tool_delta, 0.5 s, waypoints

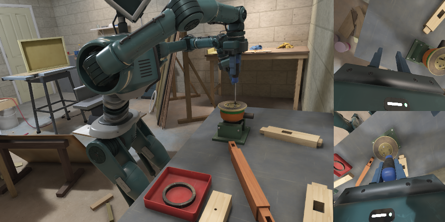R 264 181 895, 0 100 0, 70 0 71, 28. L 315 272 1092, 30 95 -8, -30 2 -95, 38. Base. Camera 1227, -3 34 94, 100 10 0

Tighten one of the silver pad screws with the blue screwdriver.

R501499502500500548473 L499499500 B500500500
